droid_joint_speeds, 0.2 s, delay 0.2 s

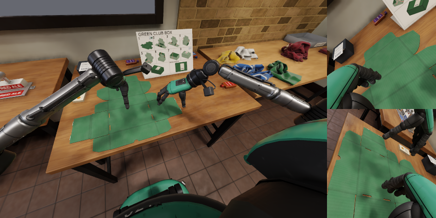R joints 39 70 -36 117 95 -60 -34, 440 -197 125, 3 7 -100, 39 92 8, 96, tips 15 -12 123, 21 106 124, 4 106 125, -13 107 122, -28 104 102. L joints 70 22 -64 108 32 -98 66, 511 -2 161, 0 0 -100, -100 0 0, 96, tips 15 12 123, 21 -106 124, 4 -106 125, -13 -107 122, -28 -104 102. Torso joints 236. Base. Head -20 43. Camera 134 -28 502, 59 -25 -77, -34 -94 5

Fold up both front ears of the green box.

[0.00, -0.01, 0.01, 0.00, 0.03, -0.03, -0.05, 0.00, 0.000, 0.000, 0.000, 0.000, 0.000, 0.000, 0.000, 0.000, 0.000, 0.000, 0.000, 0.000, 0.000, 0.000, 0.000, 0.00, 0.00, 0.00, 0.00, 0.00, 0.00, 0.00, 0.00, 0.000, 0.000, 0.000, 0.000, 0.000, 0.000, 0.000, 0.000, 0.000, 0.000, 0.000, 0.000, 0.000, 0.000, 0.000, 0.000, 0.000, 0.000, 0.00, 0.00, 0.00]
